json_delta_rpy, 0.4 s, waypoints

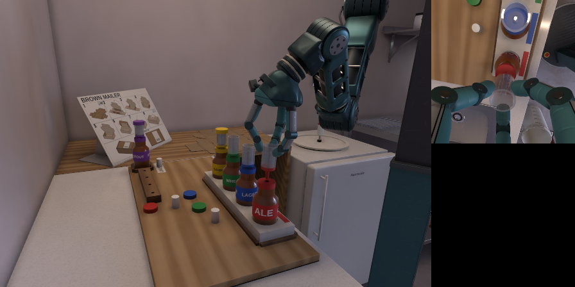R 123 440 1134, 9 8 -99, -76 -64 -12, 25, tips 0 -20 152, 17 10 152, -20 11 152. Base. Camera -162 963 1314, 62 -73 -28, -77 -64 0

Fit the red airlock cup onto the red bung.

{"arm": {"position": {"x": 1.7, "y": 2.1, "z": -10.1}, "rotation": {"roll": -1.0, "pitch": 1.1, "yaw": 0.0}, "grip": 0.06, "thumb": {"thumb_x": 0.0, "thumb_y": 17.3, "thumb_z": -8.2}, "index": {"index_x": -22.2, "index_y": -11.1, "index_z": -12.3}, "middle": {"middle_x": 26.0, "middle_y": -9.0, "middle_z": -14.0}}}
